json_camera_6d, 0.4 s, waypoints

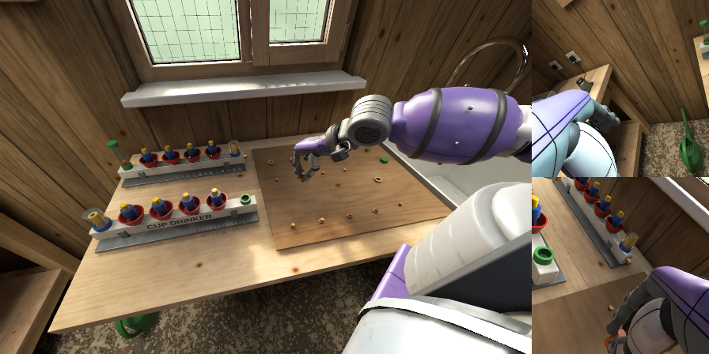R 106 -7 527, 1 72 70, -69 -50 52, 3, tips 15 38 124, 24 54 125, 6 59 125, -10 43 56. L -476 169 15, 0 72 70, 69 50 -52, 96, tips 15 12 123, 21 -106 124, 4 -106 125, -13 -107 122. Base. Head -44 44. Camera 473, 0 -72 -70
{"right": {"position": [0.106, -0.007, 0.527], "rotation": [-0.724, 0.483, -0.493, -0.690, -0.501, 0.522], "gripper": 0.003, "thumb": [0.015, 0.038, 0.124], "index": [0.024, 0.054, 0.125], "middle": [0.006, 0.059, 0.125], "ring": [-0.010, 0.043, 0.056]}, "left": {"position": [-0.476, 0.169, 0.015], "rotation": [0.721, -0.483, 0.496, 0.693, 0.501, -0.519], "gripper": 0.096, "thumb": [0.015, 0.012, 0.123], "index": [0.021, -0.106, 0.124], "middle": [0.004, -0.106, 0.125], "ring": [-0.013, -0.107, 0.122]}, "base": [0.000, 0.000, 0.000], "head": [-0.765, 0.769]}

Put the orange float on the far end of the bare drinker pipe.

{"right": {"position": [-0.010, 0.014, 0.502], "rotation": [-0.725, 0.479, -0.495, -0.689, -0.502, 0.523], "gripper": 0.000, "thumb": [0.017, 0.049, 0.121], "index": [0.023, 0.049, 0.124], "middle": [0.006, 0.053, 0.122], "ring": [-0.010, 0.043, 0.056]}, "left": {"position": [-0.476, 0.170, 0.016], "rotation": [0.721, -0.483, 0.496, 0.693, 0.501, -0.519], "gripper": 0.096, "thumb": [0.015, 0.012, 0.123], "index": [0.021, -0.106, 0.124], "middle": [0.004, -0.106, 0.125], "ring": [-0.013, -0.107, 0.122]}, "base": [0.000, 0.000, 0.000], "head": [-0.764, 0.768]}
